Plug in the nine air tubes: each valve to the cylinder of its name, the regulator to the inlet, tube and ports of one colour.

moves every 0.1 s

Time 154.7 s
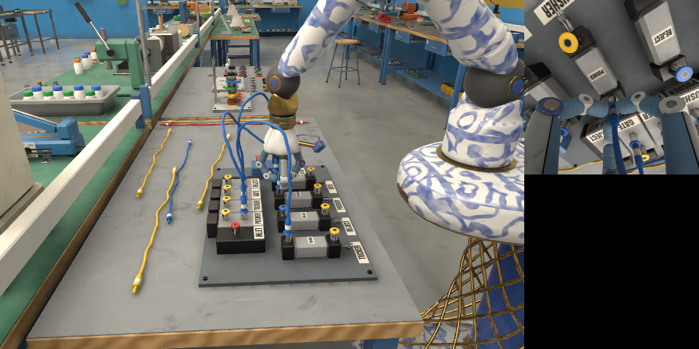C527 R508611453500600500415500447015t500487629i514507632m483507631e556488427

Rt500497502i502502500m501501501
R500499500t500495503i503503500m500502501
R500495500t500492503i505504501m497503501
R500492500i504503500e504497495
R500493500m497502500
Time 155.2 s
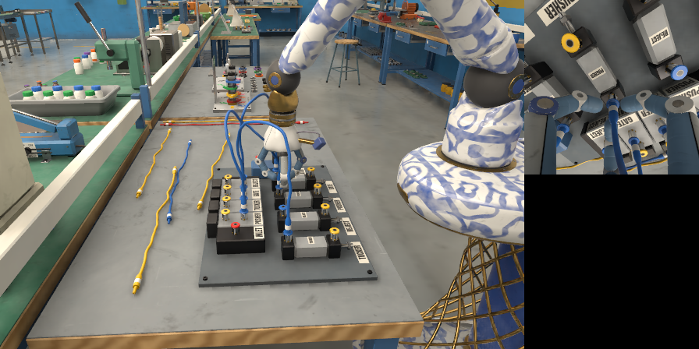C527 R508609453500600500415500447027t500478632i519511633m481510632e557487426

Ri501501500
Rt500499500
hold
hold
R508497505
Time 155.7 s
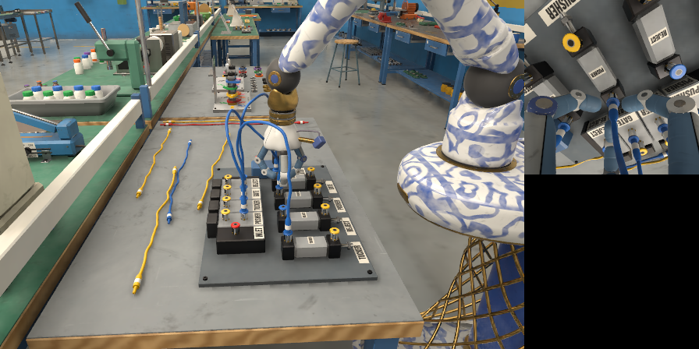C527 R508608453500600500415500447029t500477632i520511633m480511632e558487426

R517493511
R526490517
R533488521
R540485526
R543483531
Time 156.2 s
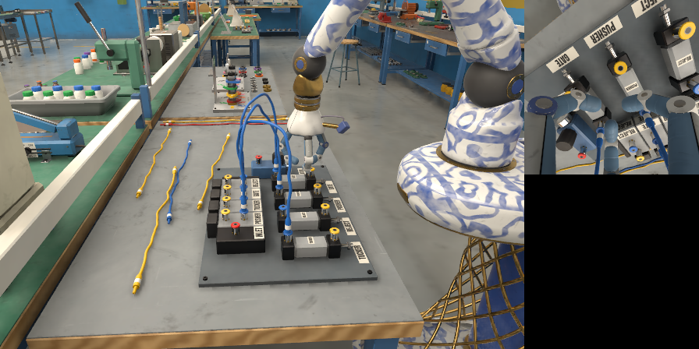C527 R524602463499600500415499447029t500477632i520511633m480511632e567479432

R527479540
R505475547501498499500
R479474547503491499500e493504510
R461474543506485499500
R452476539509479498500
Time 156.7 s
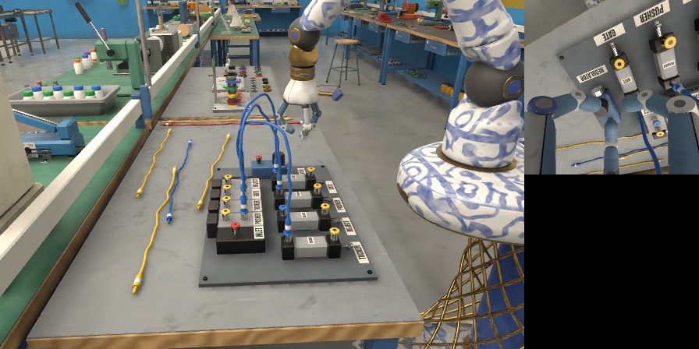C527 R519589486500600505424503435029t500477632i520511633m480511632e569477440

R449479538511476497500
R446487536512474497500
R443496533514473496500
R442510528515473495500
R441521524516474494500e460547499
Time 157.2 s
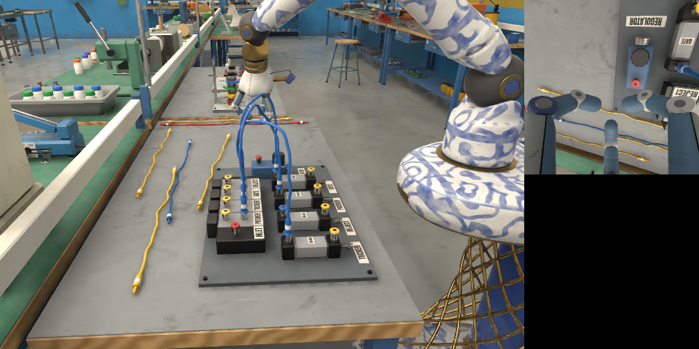C527 R491587505502596528462526411029t500477632i520511633m480511632e552491443

R445531518516477494500e461553496
R450537513515480494500
R458539510513484495500
R466539508511487496500
R477537504508490497500
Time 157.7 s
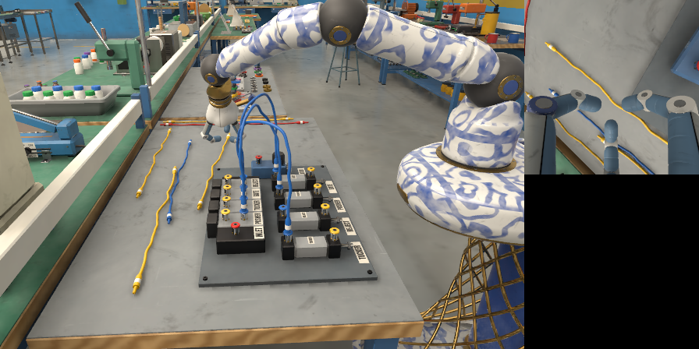C527 R469605512502587549493549413029t500477632i520511633m480511632e536518444

R486533501506493498500
R494527500504496499500
R498521500
R500512500
hold
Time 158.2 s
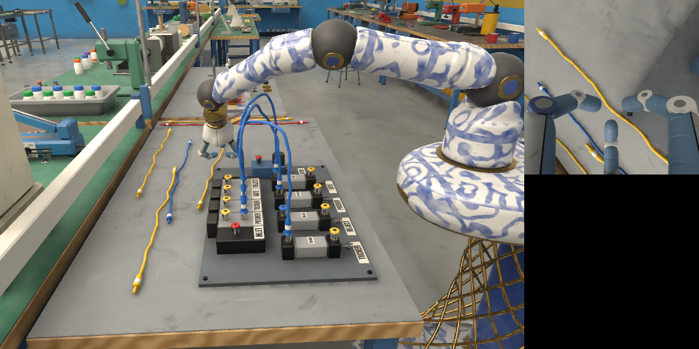C527 R467615513501585553499553415029t500477632i520511633m480511632e533530444

R500500500500500500500
hold
R500500500
hold
B504494500
B512484500
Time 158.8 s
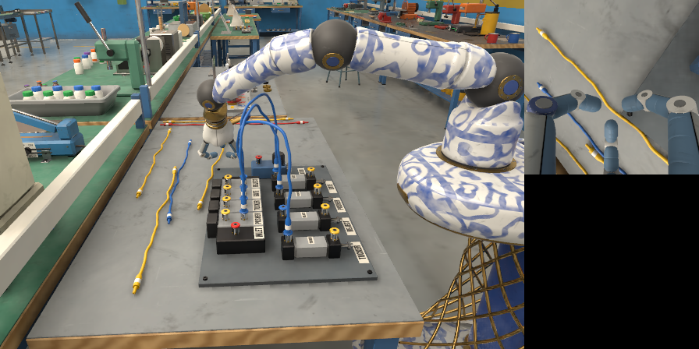C527 R467615513501585553499553415029t500477632i520511633m480511632e532530445

B520471500
B527462500
B532454501
B536450501
B537447501
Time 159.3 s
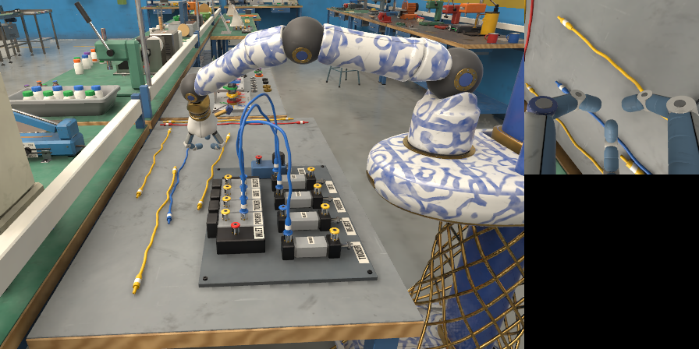C527 R451615532501585553499553415029t500477632i520511633m480511632e517530464

B536449500
B532454501
B528461501
B521470500
R501499499 B513482500
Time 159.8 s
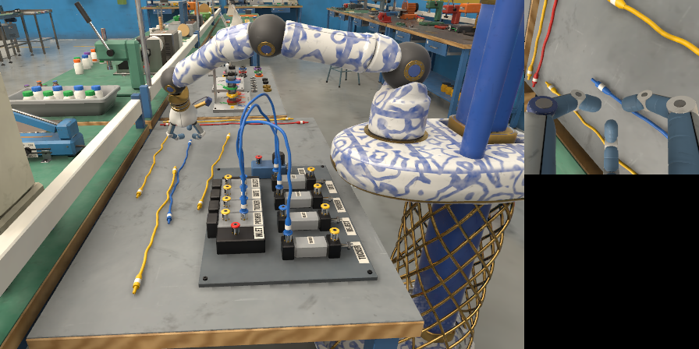C527 R435615554501585553499553415029t500477632i520511633m480511632e501530486

hold
hold
hold
hold
hold
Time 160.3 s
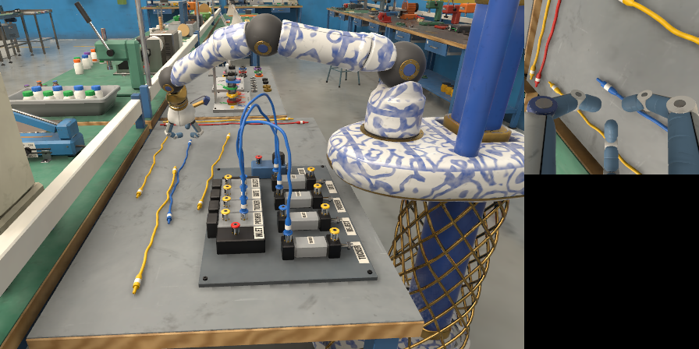C527 R434615555501585553499553415029t500477632i520511633m480511632e499530487

hold
R500509513500497500500
R499518526500495500500
R499523526
R499521517
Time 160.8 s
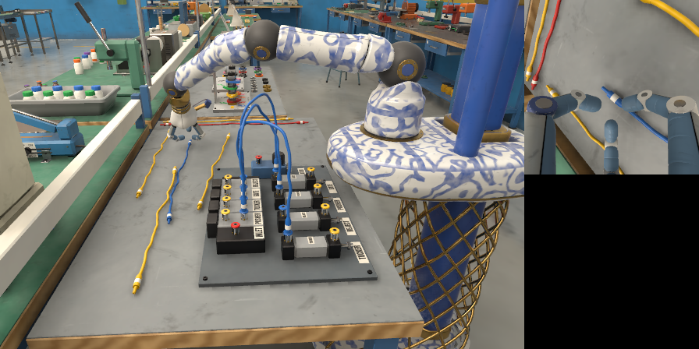C527 R433621563499585553503553415029t500477632i520511633m480511632e499535493

R500518507
R500515503
R500511500
R500507500
R500505500m500501501
